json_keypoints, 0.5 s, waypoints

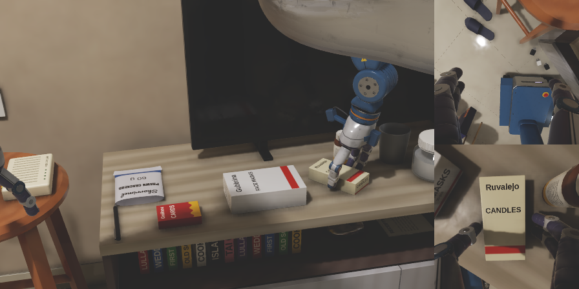R 306 -473 26, 24 -3 -97, -10 -99 0, 76, tips 0 -47 146, 12 46 147, -12 46 147. L 546 225 194, 0 0 -100, 0 -100 0, 126, tips 0 75 145, 12 -74 147, -12 -74 147. Camera -125 562 647, 54 -72 -44, -81 -58 -4
{"right": {"points": [277.0, -469.6, 142.2, 310.5, -424.8, 25.6, 300.8, -520.6, 25.8], "thumb": [0.0, -47.4, 145.8], "index": [11.5, 45.9, 146.9], "middle": [-11.5, 46.2, 146.9]}, "left": {"points": [546.7, 224.8, 314.3, 546.4, 151.6, 194.4, 546.4, 297.7, 194.2], "thumb": [0.0, 75.2, 145.4], "index": [11.5, -74.1, 146.5], "middle": [-11.5, -74.1, 146.5]}}

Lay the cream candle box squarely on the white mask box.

{"right": {"points": [286.8, -469.8, 142.2, 320.7, -425.4, 25.6, 310.8, -520.8, 25.9], "thumb": [0.0, -46.8, 145.8], "index": [11.5, 45.7, 147.0], "middle": [-11.5, 46.4, 146.9]}, "left": {"points": [546.5, 225.5, 314.3, 546.4, 152.3, 194.4, 546.4, 298.4, 194.2]}}
